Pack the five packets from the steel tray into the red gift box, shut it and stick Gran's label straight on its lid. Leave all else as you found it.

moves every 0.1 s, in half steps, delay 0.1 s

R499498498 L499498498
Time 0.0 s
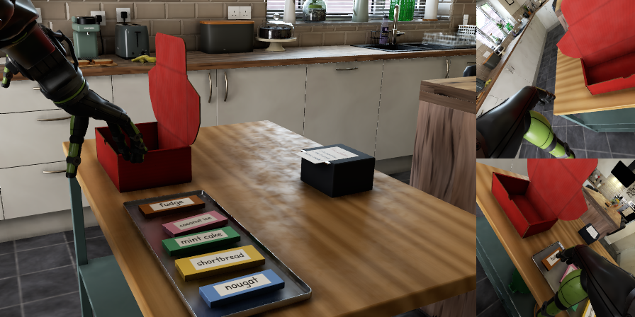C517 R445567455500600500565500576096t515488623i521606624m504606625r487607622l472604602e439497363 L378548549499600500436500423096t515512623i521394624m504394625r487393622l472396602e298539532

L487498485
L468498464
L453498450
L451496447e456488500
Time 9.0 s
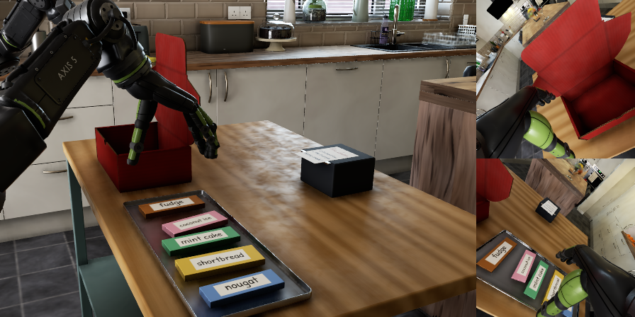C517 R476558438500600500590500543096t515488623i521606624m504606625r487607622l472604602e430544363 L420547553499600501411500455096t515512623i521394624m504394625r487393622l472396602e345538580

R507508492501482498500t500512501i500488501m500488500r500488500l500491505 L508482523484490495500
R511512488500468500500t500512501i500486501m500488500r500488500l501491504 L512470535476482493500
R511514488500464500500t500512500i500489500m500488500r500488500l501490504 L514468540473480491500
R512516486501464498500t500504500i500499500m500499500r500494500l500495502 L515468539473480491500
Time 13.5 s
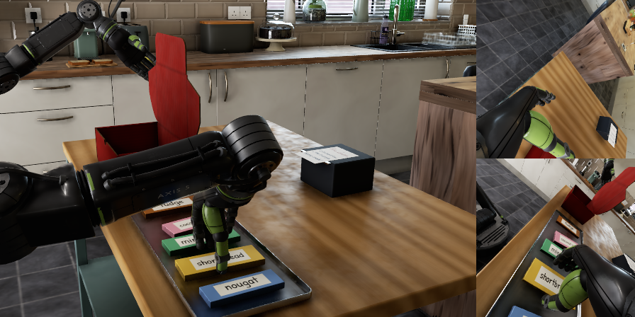C517 R492592421500600501462500592062t515509625i521585626m504586625r488586622l472588609e436555376 L444543600568533435464438431096t515512623i521394624m504394625r487393622l472396602e343549581

R497504501
hold
hold
hold
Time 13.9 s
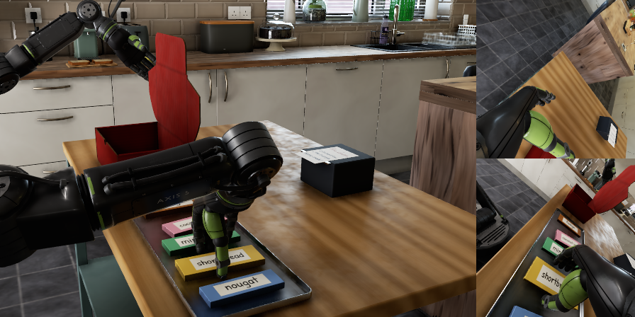C517 R492594421500600501462500592062t515509625i521585626m504586625r488586622l472588610e436556376 L444543600568533435464438431096t515512623i521394624m504394625r487393622l472396602e343549581

hold
R497498498
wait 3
R498500499
R498504499
R498508499
R498498499
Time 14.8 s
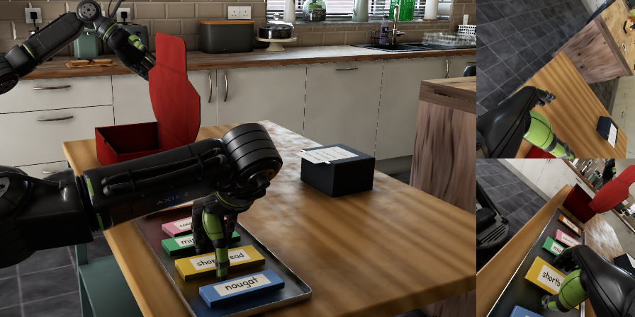C517 R492594421501600501462500592062t515508625i521585626m504586625r488586622l472588610e436556376 L444543600568533435464438431096t515512623i521394624m504394625r487393622l472396602e343549581

hold
R498498499
hold
hold
Rt501500500
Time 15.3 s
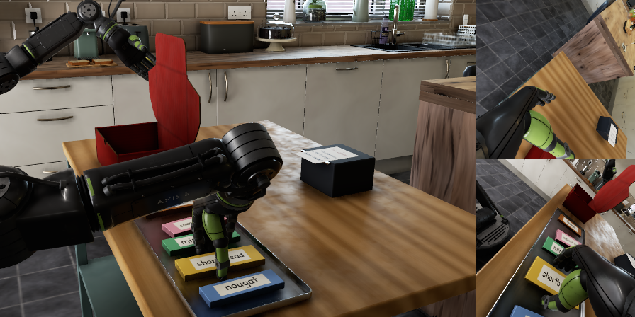C517 R492594421500600501462500592062t514508625i521585626m504586625r488586622l472588610e436556376 L444543600568533435464438431096t515512623i521394624m504394625r487393622l472396602e343549581

Rt501501500i500498500m500498500r500498500l500499500
Rt501511500i500488500m500488500r500488500l500489500
Rt500511500
Rt500511500i500495500m500495500r500495500l500491499
Rt500499500i500499500m500499500r500494500
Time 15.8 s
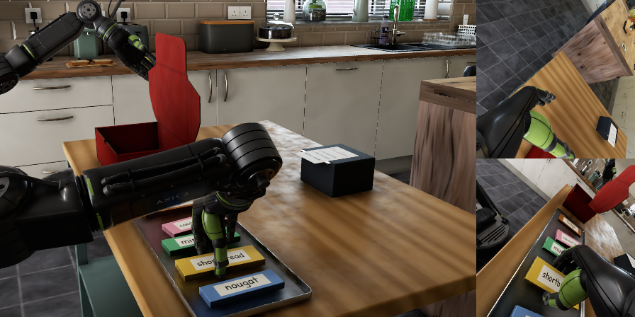C517 R492594421500600501462500592047t515514625i521576626m504576626r488576622l473578610e436556376 L444543600568533435464438431096t515512623i521394624m504394625r487393622l472396602e343549581

R497498501t500504499i500498499m500499499r500499500l500496500
Rt500508499i500494499m500497499
Rt500513498i500494499m500497499r500499499
Rt500512498
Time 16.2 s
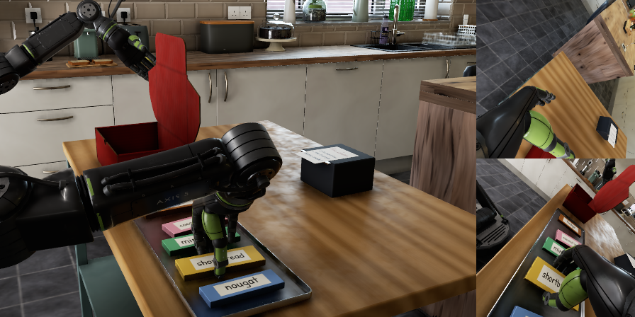C517 R492594421500600501462500592046t515514625i521576625m504576625r487576622l473573609e436556376 L444543600568533435464438431096t515512623i521394624m504394625r487393622l472396602e343549581

Rt500513498i500493499m500496499l500498500
R498498499m500495499r500499500
hold
hold
R498496499
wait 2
R498494499499500502500t500510499m500496500
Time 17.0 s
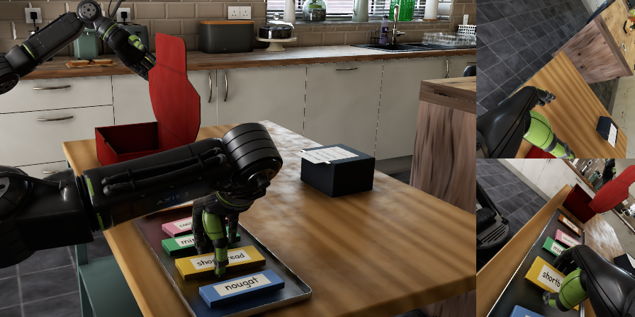C517 R492594421500600501462500592045t515515624i521576625m504576625r487576622l472571609e436556376 L444543600568533435464438431096t515512623i521394624m504394625r487393622l472396602e343549581

R498490499t500505500i500497500m500498500r500499500
R498482499t500499500i500501500m500501500r500501500
R498476499t500498500i500503500m500503500r500503500l500503500
R497474501t500496500i500505500m500505500r500506500l500505500
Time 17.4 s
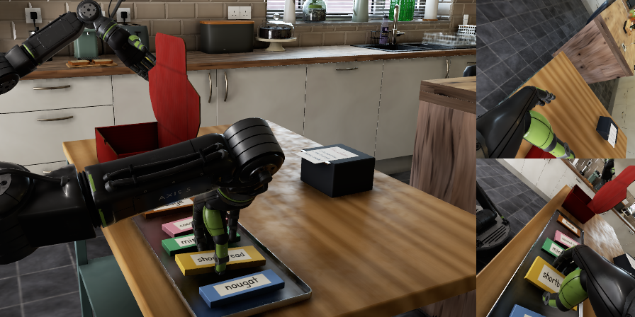C517 R493592421499600500462500592048t515514624i521577625m504577626r487576622l472571609e436555377 L444543600568533435464438431096t515512623i521394624m504394625r487393622l472396602e343549581

R496476500t500495500i500507500m500506500r500507500l501511500
R498484499t500497500i500505500
Rr500503500l500507500
R497498501l499505500
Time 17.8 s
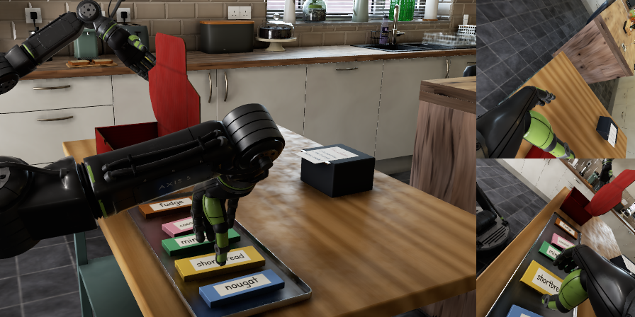C517 R493588421500600500462500592058t515510624i521583625m504583626r487583622l473582610e437554377 L444543600568533435464438431096t515512623i521394624m504394625r487393622l472396602e343549581

hold
hold
R500508500
R499518502
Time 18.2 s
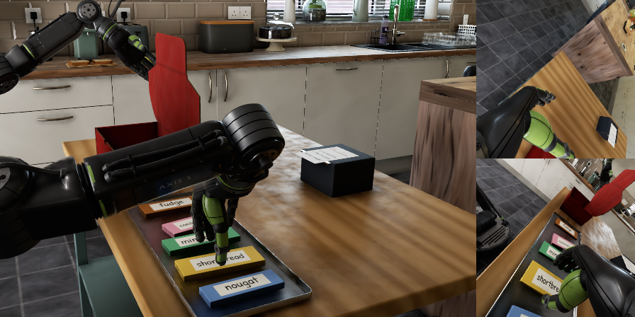C517 R493589421500600500462500592058t515510624i521583625m504583626r487584622l472586610e437554377 L444543600568533435464438431096t515512623i521394624m504394625r487393622l472396602e343549581

R499524502
R497524501
R497522501
R498516499
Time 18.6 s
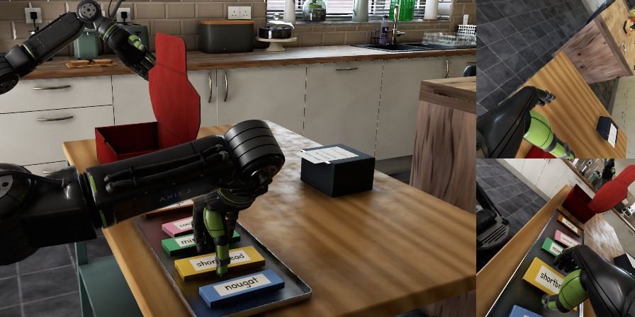C517 R493594421499600500462500592058t515510624i521583625m504583626r487584622l472586610e436556377 L444543600568533435464438431096t515512623i521394624m504394625r487393622l472396602e343549581

R498508499t500501500
hold
Rt500511500i500495500m500495500r500495500l500490500
hold
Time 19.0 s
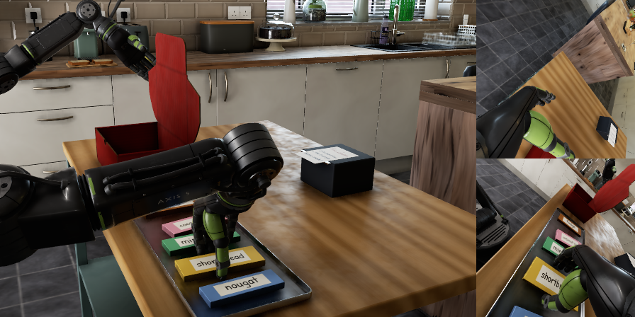C517 R493595421500600500462500592058t515509624i521583625m504583625r487583622l472584610e436556377 L443543600568533435464438431096t515512623i521394624m504394625r487393622l472396602e344549581

Ri500495500r500495500
Rt500505500i500495500m500495500r500495500
Rt500504500i500495500m500495500r500495500
Rt500499500i500495500
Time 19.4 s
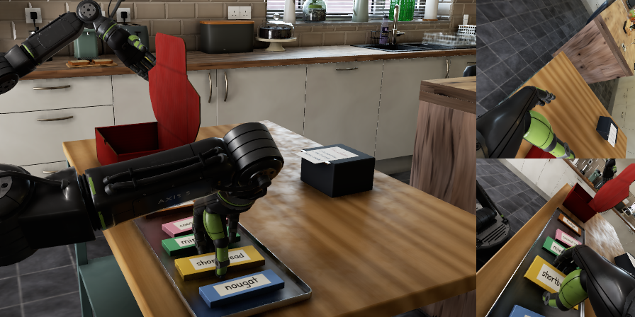C517 R493594421500600500462500592048t515514625i521578625m504577625r487577622l472576610e436556377 L444543600568533435464438431096t515512623i521394624m504394625r487393622l472396602e344549581

Rt500505500i500499500m500501500r500496500l501498500
Rt500510499i500498500m500501500r500498500
Rt500514498i500497499m500500499r500499500
hold
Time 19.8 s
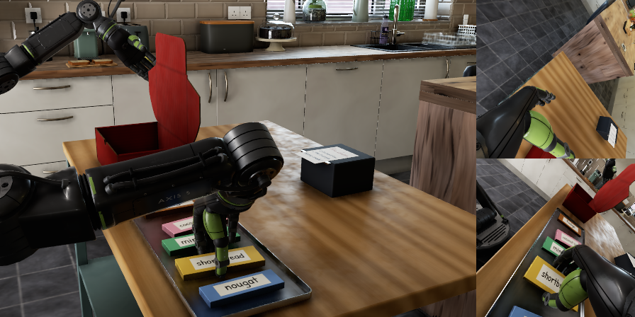C517 R493594422500600500462500592048t515514625i521576625m504577625r487575622l473575610e436556377 L443543600568533435464438431096t515512623i521394624m504394625r487393622l472396602e344549581

Rt500514498i499494499m500496499l500498500
hold
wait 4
R496484502500502500500
R492464509500506500500
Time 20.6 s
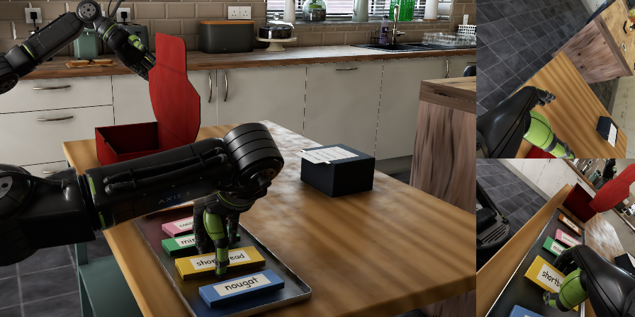C517 R493594422500600499462500593046t515516624i521576625m504576625r487575622l473573610e436556377 L444543600568533435464438431096t515512623i521394624m504394625r487393622l472396602e344549581

R483454534500516500500
R471460562500526500500
R464466578502532501500e491500483
R461470584502534501500
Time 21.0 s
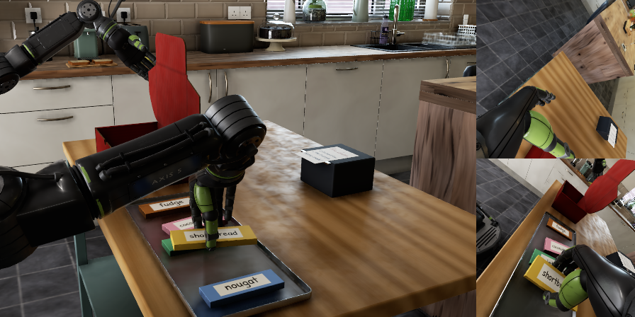C517 R488586433500600499478501598046t515516624i521576625m504576625r487575622l473573610e435556374 L444543600568533435464438431096t515512623i521394624m504394625r487393622l472396602e343549581

R461472588502536501500
R461474588502538501500
R462472586502538501500
R463472585500536500500
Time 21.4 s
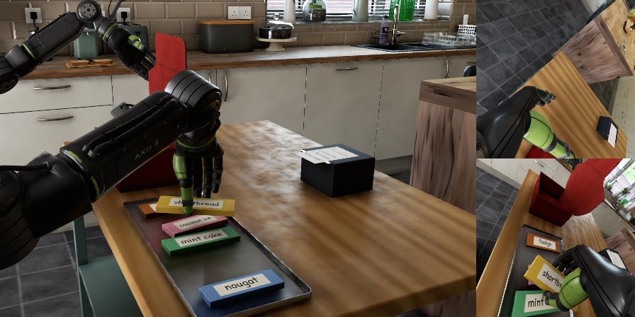C517 R480581452500600500506500600046t515516624i521576625m504576625r487575622l473573610e435556374 L444543600568533435464438431096t515512623i521394624m504394625r487393622l472396602e343549581

R462472586500536500500
R462474586502536501500
R462474586502538501500
R462474586500538500500e523480560
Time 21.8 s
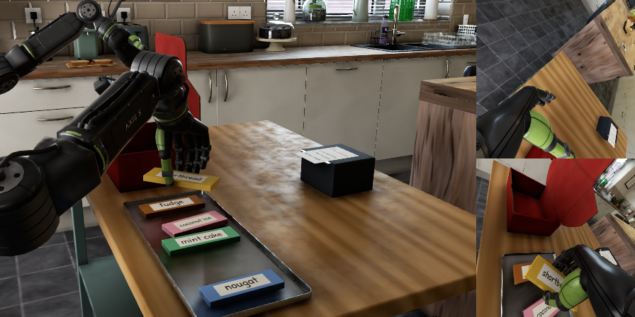C517 R472575471499600500532500595046t515516624i521576625m504576625r487575622l473573610e439554383 L444543600568533435464438431096t515512623i521394624m504394625r487393622l472396602e343549581

R462476589500536500500
R462480589500536500500
R461486591502534501500t499512499i501494500r501497499
R460492593502534501500
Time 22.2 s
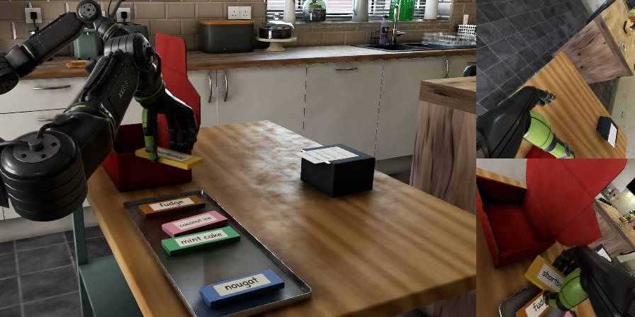C517 R465571491500600500556500583046t515516624i521577625m504576625r487575622l473573610e443551400 L444543600568533435464438431096t515512623i521394624m504394625r487393622l472396602e343549581

R459496594500534500500
R461496595500534500500
R460496597500534500500
R461498595500532500500
